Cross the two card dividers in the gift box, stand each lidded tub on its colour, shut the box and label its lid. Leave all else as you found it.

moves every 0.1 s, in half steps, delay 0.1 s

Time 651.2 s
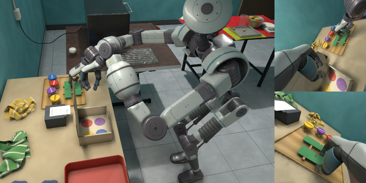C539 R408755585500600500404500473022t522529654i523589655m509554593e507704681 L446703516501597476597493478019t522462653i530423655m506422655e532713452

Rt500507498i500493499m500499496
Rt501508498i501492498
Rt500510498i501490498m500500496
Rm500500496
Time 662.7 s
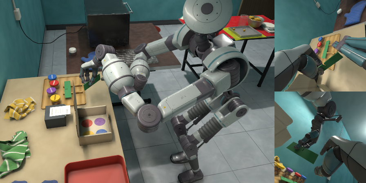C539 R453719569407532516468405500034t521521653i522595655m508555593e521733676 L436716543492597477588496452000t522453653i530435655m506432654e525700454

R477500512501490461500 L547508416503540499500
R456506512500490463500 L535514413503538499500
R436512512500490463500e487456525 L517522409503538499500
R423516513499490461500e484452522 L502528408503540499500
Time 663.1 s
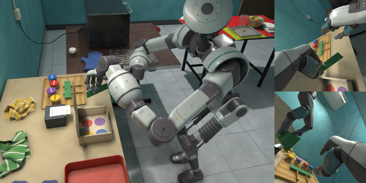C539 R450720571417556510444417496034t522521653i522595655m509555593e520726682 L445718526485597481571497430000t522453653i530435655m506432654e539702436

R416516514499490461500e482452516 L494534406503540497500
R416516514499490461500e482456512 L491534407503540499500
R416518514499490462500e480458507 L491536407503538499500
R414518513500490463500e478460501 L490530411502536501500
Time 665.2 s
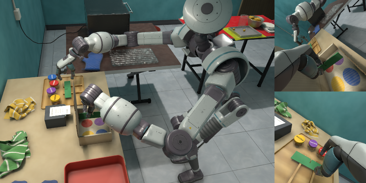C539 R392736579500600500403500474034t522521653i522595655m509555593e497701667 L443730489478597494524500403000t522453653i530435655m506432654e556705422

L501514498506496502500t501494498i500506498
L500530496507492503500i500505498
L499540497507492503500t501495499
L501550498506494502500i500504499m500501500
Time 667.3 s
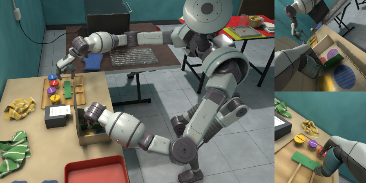C539 R392736579500600500403500474034t522521653i522595655m509555593e497701667 L443752489476597501532509406000t522454653i530435655m506432655e564718423

hold
hold
hold
hold
R498510499500498500500 L499500502t501497500
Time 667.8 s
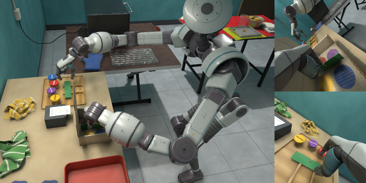C539 R392736579500600500403500474034t522521653i522595655m509555593e497701667 L443752489476597500532508406000t522454653i530435655m506432655e563718423

R498524499 Lt500499500i500501500m500501500
R499544497500498500500 Lt500500499i500499500m500499500
R499556497500496500500 Lt500501500
R501562498 Lt500501500i500499500m500499500
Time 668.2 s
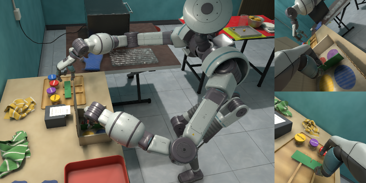C539 R391741579500600500404500473034t522521653i522595655m509555593e497703667 L443752489476597500532508406001t522455654i530434656m506431655e563718423

R500556500 Lt500501500i500499500m500498500
R500546500 Lt500503500i500497500m500497500
R499532502t500503500i500499500 Lt500506500i500493500m500494500
R500518500t500506500i500495500 Li500491500
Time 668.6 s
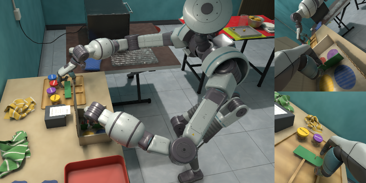C539 R391752579501600500404501471034t522521653i522595655m509555593e499708666 L443752489476597500532508406005t521456653i530433655m506429655e563718423

R500512500 Lt500502500
Rt500505500i500495500
Rt500504500i501495500 Li500499500
Rt500504500 Li500500499
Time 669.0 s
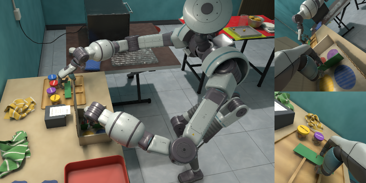C539 R391755579500600500404500471026t522527654i522590655m509555593e500709666 L443752489476597500532508406016t521460653i530424655m506424655e563718423

Rt499505500i500495500
Rt500503499i500498499
Rt500506499i500494499m500500497
Rt501509498i501491498m500499496
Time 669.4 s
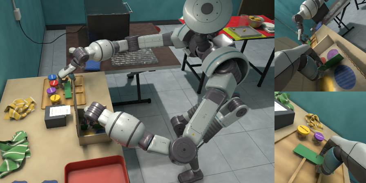C539 R391755579500600500404500471023t521529654i522588655m509555593e500709666 L443752489476597500532508406015t521460653i530424654m506424655e563718423

hold
Rt501510498i501491499m500500496
Rm500500496
Rm500500496
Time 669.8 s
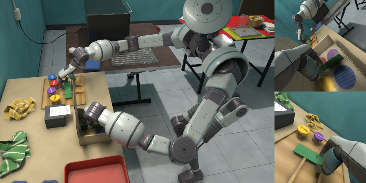C539 R391755579500600500404500471021t521529653i522587654m509554589e499709666 L443752489476597500532508406015t521460653i530424654m506424655e563718423

Ri501490498m500500496
hold
Rm500500496 L500498500
R500496500 L500492500
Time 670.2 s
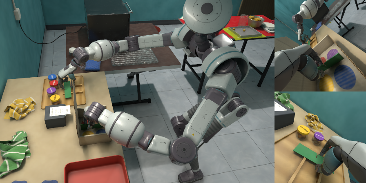C539 R391755579500600500404500471021t521530653i522587655m509554583e499709666 L443752489476597500532508406015t521460653i530424654m506424655e563718423

R500486500m500501497e498488506 L500482500t500502500i499498500m500498500
R500470500 L500468500
R500456500 L501452498
R502440501 L501434498
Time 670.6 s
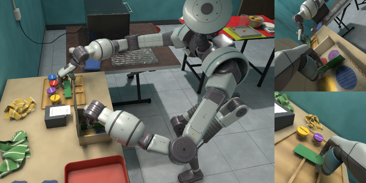C539 R391752579500600500404500471021t521530653i522587655m509555580e499707666 L443748489476597501532508406018t521461653i530423654m506423655e563716423

R504432500500504496500 L498426504502498501500
R513436495499508491500 L497426516506494502500
R522448490498512484500 L497438533509488504500
R531462487499518476500 L493452552517482507500e499500502
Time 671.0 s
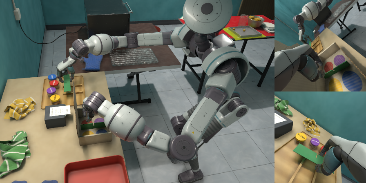C539 R393740579503600500404503474021t521530653i522587655m509555580e497703666 L443734490475597502534510406019t521462653i529422654m506423655e561712422

R537470485500520470500 L491464568522476509500
R540474482500522470500 L490472574523472512500
R542476483499524467500e481478473 L491474579525472513500
R541474485499524467500 L490474580524472515500
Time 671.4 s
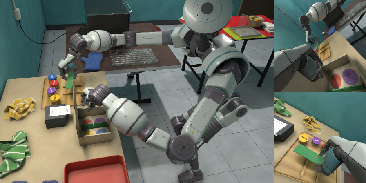C539 R401733576521598497403520487022t521530653i522587655m509555580e494699661 L441725503469595510547524415019t521462653i529422654m506422655e561714423

R539474484499522467500 L490474580524472515500
R541478485501522468500 L490476580524472515500
R541478485501524468500 L490474580525472513500
R541478485499524467500e487488475 L492474581525472513500
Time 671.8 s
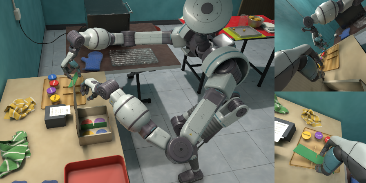C539 R410727573541591491409541502021t521530653i522587655m509555580e490696656 L438720520458589518559542431019t521462653i529422654m506422655e560722428

R541478485498522469500e487476484 L492476581524472515500
R541478485498522469500e489468491 L492476581524472515500
R540478487500522470500e491466496 L490474580524472515500
R536482487499520471500e492468499 L490476576522472514500
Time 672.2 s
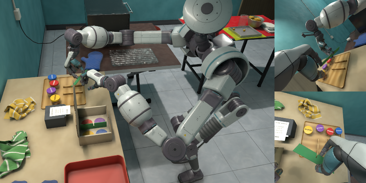C539 R419722569558580482422560516021t521530653i522587655m509555580e488692653 L436714536447581524566558452019t521462653i529422654m506422655e558736442

R528486490499514478500e495470502 L491480568519476512500
R515490495499508487500e500476506 L494484550516482509500
R507496499500504494500e498482504 L498490532510488507500
R503500499
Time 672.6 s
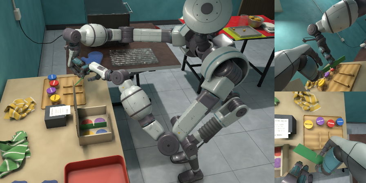C539 R426719567567570475434571524021t521530653i522587655m509555580e487686653 L433709550437573526568568472019t521462653i529422654m506422655e556750463

L498500504499496502500
hold
L499502502500500500500
hold
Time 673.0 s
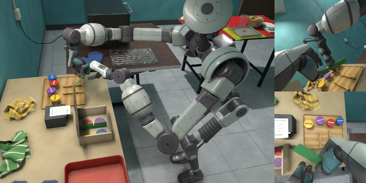C539 R426719567568569475435572524021t521530653i522587655m509555580e487685653 L433709552435572524567570475019t521462653i529422654m506422655e556753467

hold
hold
hold
hold
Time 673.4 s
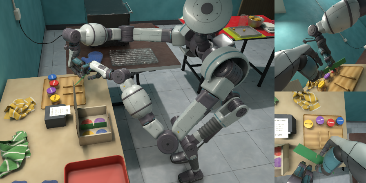C539 R426719567568569475435572524021t521530653i522587655m509555580e487685653 L433709552435572525567570475019t521462653i529422654m506422655e556753467

L494504500
L485508500498498499500
L475516502
L470522505498498499500
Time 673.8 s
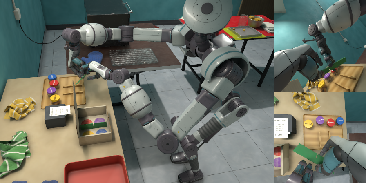C539 R426718567568569475435572524021t521530653i522587655m509555580e487685653 L432710552435572525567569475019t521462653i529422654m506422655e556753467

L470526505
L476522505t500497500i500501500m500503500
L485514505t500494500i500504500m500506500
L492510503t500494500
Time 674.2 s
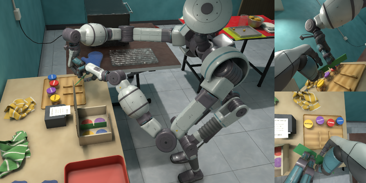C539 R426719567568569475435572524021t521530653i522587655m509555580e487685653 L426714553435573523568569475019t521462653i529422654m506423655e554753470

Lt500494500i500505500m500506500
Lt500495500i500505500m500506500
Lt500495500i500505500m500506500
Lt500495500i501505500m500505499
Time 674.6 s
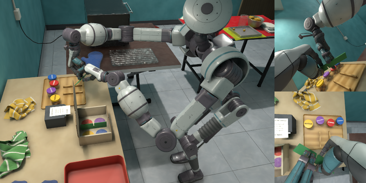C539 R426719567568569475435572524021t521530653i522587655m509555580e487685653 L425716553435573523568569475006t521455654i529427655m506430655e554753471

Lt500500499i501505500m500501499
Lt500498499i500502500m500502499
Lt501490497i499504498m501505498
Lt502481494i499508496m501507497
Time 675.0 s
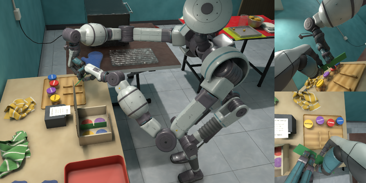C539 R426719567568569475435572524021t522530653i522587655m509555580e487685653 L425716553435572523568569475000t521453653i530433655m506433655e554753471

Lt502476491i500512494m501508496
Lt502478492
Rt502507499i501493499m500501499 Li500511495m500509496
Rt500502500i500498500m500500499
Rt500499500i500501500m500499500
Rm500499501
Ri500501500
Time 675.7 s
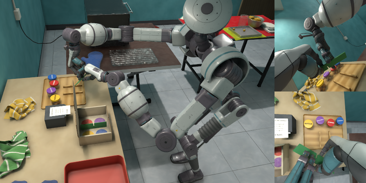C539 R426718567568569475435572524023t522528654i522588655m509555579e487685653 L425716553435572523568569475000t522451653i531433654m505434655e554753471

Rt500499500i500501500
Rt500497500i500503500
Rt500493500i499506500m500500504
Rt500492500i499507500m500500507
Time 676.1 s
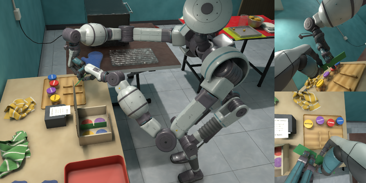C539 R426718567568569475435572524025t522527653i522589655m509555580e487685653 L425716553435572523568569475000t522451653i531433654m505434655e554753471

Rt500494500m500499509
Rt500498500m500500507
Rm500500506
hold
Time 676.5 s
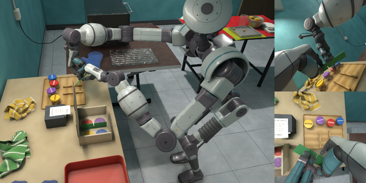C539 R426719567568569475435572524036t521520653i521596655m509554588e487685653 L425716553435572523568569475000t522451653i531433654m505434655e554753471

hold
Rm500500501
R498498499
R493494501e497482501
R482480507e494462500
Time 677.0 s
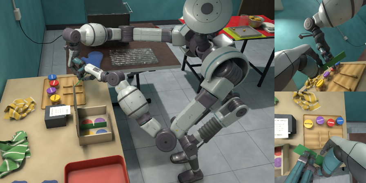C539 R426718567568569475435572524036t521520653i521596655m509554593e487685653 L425716553435572523568569475000t522451653i531433654m505434655e554753471

R470466514499500502500e493444501 L502500496500498500500
R463458517500498506500e494442500 L505502483500494496500
R461458520500494511500t500499500i500501500e494454498 L512506466500492489500
R469466522500490515500t500495500i500504500e500470506 L521510440500486480500
